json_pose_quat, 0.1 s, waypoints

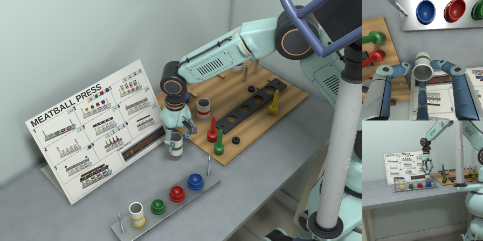R 365 390 119, 0 0 -100, 44 90 0, 37, tips 0 -27 146, 24 13 146, -22 13 146. Base. Camera -393 835 1128, 59 -36 -73, -53 -85 0
{"arm": {"position": [0.365, 0.390, 0.119], "rotation": [0.000, -0.227, -0.974, 0.000], "gripper": 0.037, "thumb": [0.000, -0.027, 0.146], "index": [0.024, 0.013, 0.146], "middle": [-0.022, 0.013, 0.146]}, "base": [0.000, 0.000, 0.000]}

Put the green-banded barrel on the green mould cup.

{"arm": {"position": [0.314, 0.447, 0.126], "rotation": [0.003, -0.238, -0.971, 0.000], "gripper": 0.023, "thumb": [0.000, -0.011, 0.140], "index": [0.003, 0.002, 0.136], "middle": [-0.002, 0.001, 0.136]}}
